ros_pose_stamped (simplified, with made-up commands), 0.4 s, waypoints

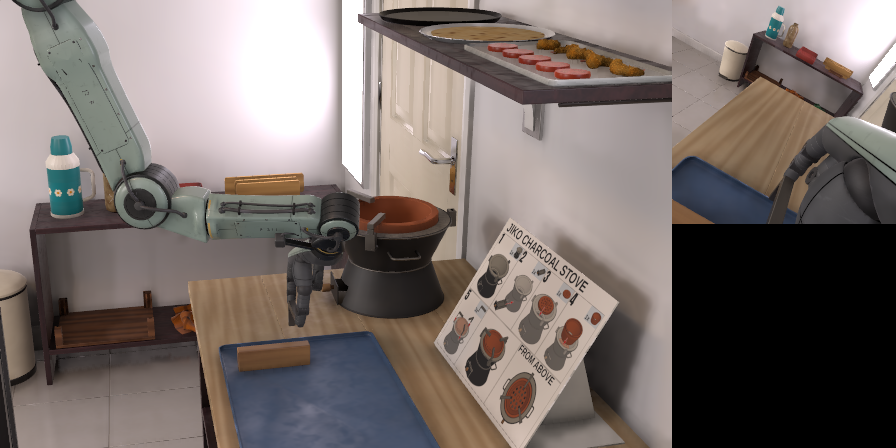R 487 -51 112, -17 2 -99, 10 100 0, 52, tips 20 8 149, 20 104 150, 8 53 76, -13 50 68. Base. Camera 57 -1643 860, 29 90 -33, 95 -30 0
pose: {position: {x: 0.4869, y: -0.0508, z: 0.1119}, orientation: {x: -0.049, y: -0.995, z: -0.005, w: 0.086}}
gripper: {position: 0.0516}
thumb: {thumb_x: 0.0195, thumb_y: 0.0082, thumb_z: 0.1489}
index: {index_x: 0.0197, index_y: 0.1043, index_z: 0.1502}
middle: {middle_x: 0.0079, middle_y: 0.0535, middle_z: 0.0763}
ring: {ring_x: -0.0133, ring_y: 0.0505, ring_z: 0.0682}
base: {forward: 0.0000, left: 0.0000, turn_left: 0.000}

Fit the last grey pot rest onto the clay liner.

pose: {position: {x: 0.5107, y: -0.0557, z: 0.1460}, orientation: {x: -0.102, y: -0.991, z: -0.009, w: 0.085}}
gripper: {position: 0.0365}
thumb: {thumb_x: 0.0217, thumb_y: 0.0465, thumb_z: 0.1430}
index: {index_x: 0.0226, index_y: 0.0660, index_z: 0.1442}
middle: {middle_x: 0.0079, middle_y: 0.0537, middle_z: 0.0761}
ring: {ring_x: -0.0133, ring_y: 0.0522, ring_z: 0.0674}
base: {forward: -0.0001, left: 0.0000, turn_left: 0.000}
